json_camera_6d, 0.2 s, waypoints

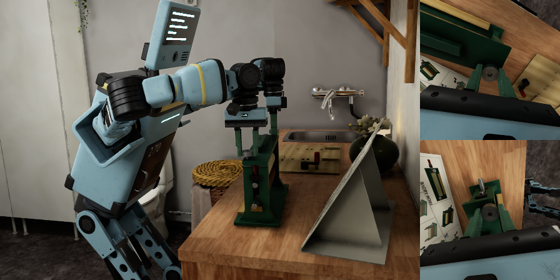R 104 32 1162, 6 97 22, -97 0 26, 33. L 218 -33 1435, 6 98 21, 12 -21 97, 31. Base. Camera 1381, -6 -98 -21
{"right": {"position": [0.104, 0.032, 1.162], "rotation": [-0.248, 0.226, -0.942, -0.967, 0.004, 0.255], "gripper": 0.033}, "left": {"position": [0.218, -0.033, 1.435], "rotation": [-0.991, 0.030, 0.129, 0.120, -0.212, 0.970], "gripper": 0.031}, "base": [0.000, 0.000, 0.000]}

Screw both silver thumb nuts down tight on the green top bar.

{"right": {"position": [0.104, 0.033, 1.162], "rotation": [-0.531, 0.216, -0.819, -0.846, -0.075, 0.528], "gripper": 0.024}, "left": {"position": [0.219, -0.033, 1.435], "rotation": [-0.836, -0.067, 0.544, 0.545, -0.206, 0.813], "gripper": 0.028}, "base": [0.000, 0.000, 0.000]}
